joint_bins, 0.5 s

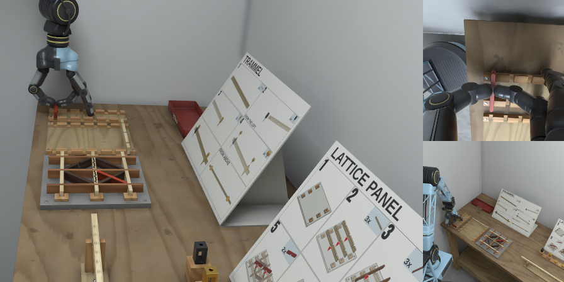R joints -12 27 1 127 0 26 30, 547 112 17, -2 0 -100, 96 -29 -1, 1, tips 0 -14 158, 30 95 176, 0 10 160, -30 95 176. Torso joints 490. Camera 115 -1386 569, 51 78 -38, 86 -50 11

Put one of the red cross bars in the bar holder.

128 129 128 128 128 126 128 0 128 124 130 128 128 128 128 133 131 128 128 128 128
